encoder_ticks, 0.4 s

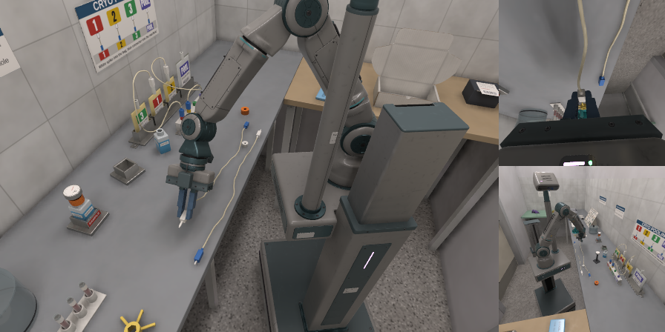R joints -81 29 17 116 53 30 72, -102 496 86, -55 22 -81, -37 -93 0, 13. Torso joints 515. Base. Camera -594 397 711, 72 -9 -69, -10 -99 3
1128,2373,2246,3364,2647,2391,2866,13,515,0,0,2048

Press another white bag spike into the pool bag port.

1055,2250,2147,3279,2389,2619,3057,0,515,0,0,2048
